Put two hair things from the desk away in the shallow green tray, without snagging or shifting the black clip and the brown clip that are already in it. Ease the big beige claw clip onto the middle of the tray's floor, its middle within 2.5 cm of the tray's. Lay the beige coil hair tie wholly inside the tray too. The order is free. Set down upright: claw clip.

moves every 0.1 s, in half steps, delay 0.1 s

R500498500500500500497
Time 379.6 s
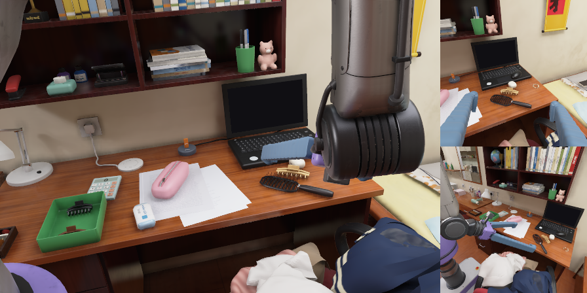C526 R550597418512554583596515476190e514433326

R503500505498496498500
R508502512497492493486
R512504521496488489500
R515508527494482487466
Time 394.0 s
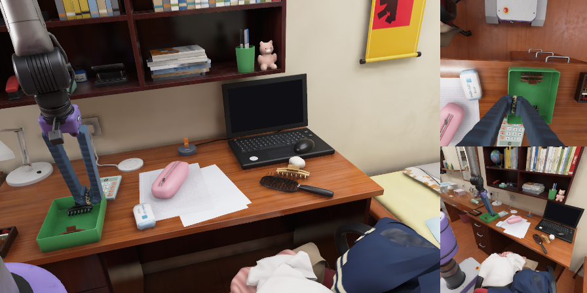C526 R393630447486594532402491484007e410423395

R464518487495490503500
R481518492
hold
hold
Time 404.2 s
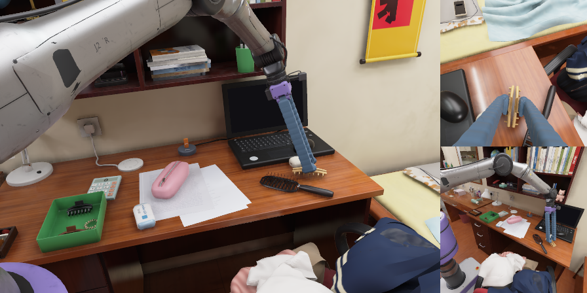C526 R569644498533594491474500403027e486495425

R500460500
hold
hold
hold
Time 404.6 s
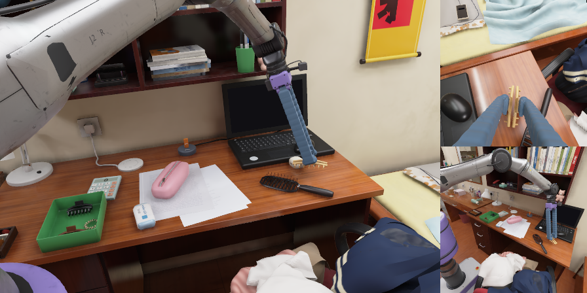C526 R569637499533594491474500403027e485491424

hold
R491472494500498500500
R479450492500494500500
R455438488500490500500
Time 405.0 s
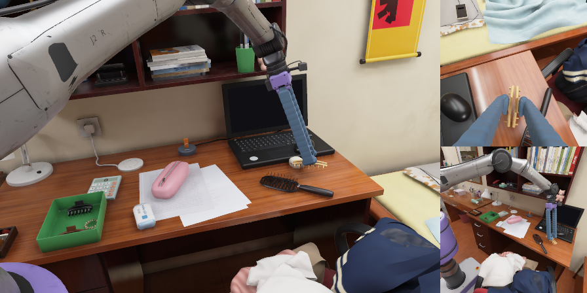C526 R569636498533594491475500403027e485489423

R432452481500490500500
R413466476500488500500
R400474471500488502500
R398484471498488502500
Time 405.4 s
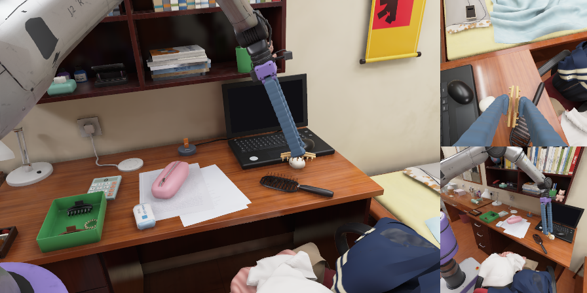C526 R555626495535594495483501402027e476470419

R398494471497488504500
R397498473497488504500
R400496471497490504500
R398496471497490504500
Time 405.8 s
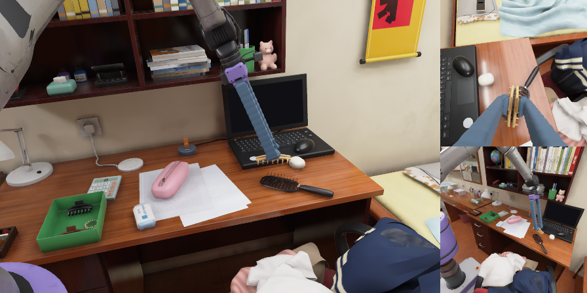C526 R533625489536593499493501400027e463455415

R397496473497488504500
R398496471497488504500
R398496471497488504500
R398496471497488504500
